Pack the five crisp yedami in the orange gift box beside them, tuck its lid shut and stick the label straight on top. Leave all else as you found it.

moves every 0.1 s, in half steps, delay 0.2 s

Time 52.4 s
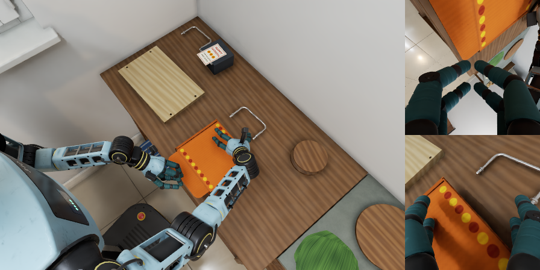C565 R520743361485564575596527496111t519434631i519566631m481566631r481433631e486676265 L471726312572564473569437536004t519510631i519490631m481490631r481510631e356690318

L519526477486490501500
hold
hold
Rr500514505
hold
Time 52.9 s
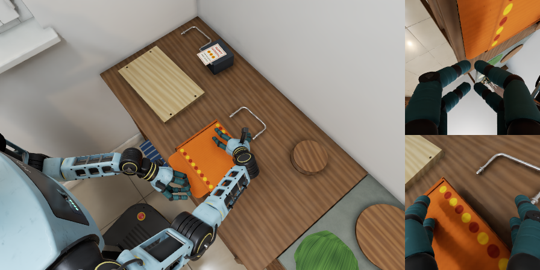C565 R520743361485564575596527496111t519434631i519566631m481566631r481433630e486676265 L477733305573561471566445550004t519510631i519490631m481490631r481510631e361691312

Rr500515505
hold
hold
hold
L500500502
Rr500516505
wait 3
Rr500516505 L500508502
R500506500500502498500 L502518504
R500506500500504498500 L502526504
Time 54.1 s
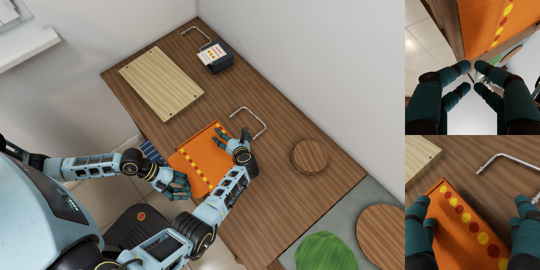C565 R520743361485564575596527496111t519434631i519566631m481566631r481433631e486676265 L477733305573561471566445551004t519510631i519490631m481490631r481510631e361691312

R500506502r500516505 L502528506
R498506502498504498500 L502526506
R498508502498504498500r500517505 L500526506502502500500
L498524504510510496500
R498506502500504498500 L498522504520518493500
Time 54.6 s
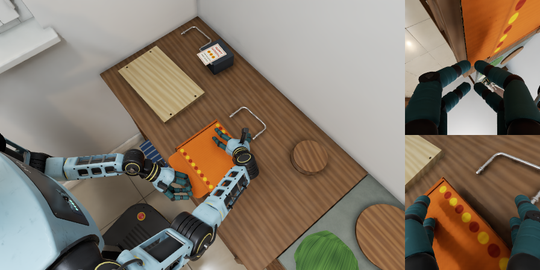C565 R520743361485564575596528495111t519434631i519566631m481566631r481434631e486676265 L478737306574561471566445551004t519510631i519490631m481490631r481510631e362691313

L496522504529526489500
L496522504535530486500
Rr500516504 L494526504537532484500
R500506500500504498500 L496526504539532484500
Rr500515504 L496528506539534484500i500502500
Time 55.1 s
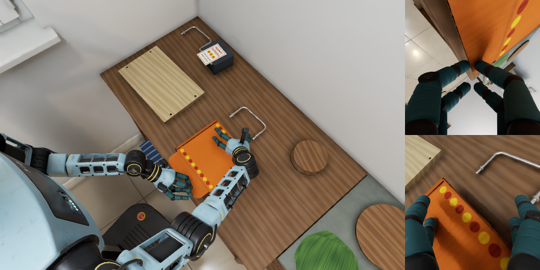C565 R520743361485564575596529494111t519434631i519566631m481566631r481435631e486676265 L477742307573562470568436535005t518510631i519489631m481490631r481510631e363691318

L496528506539534486500
Rm500499500r500513504 L498528506539534486500i500503499
R500508500500504498500 L500530506539534486500
R500506500500504500500 L504530510539534486500t501498499i500504498
R500506500498506500500r500512503 L507530512539534486500t500497499
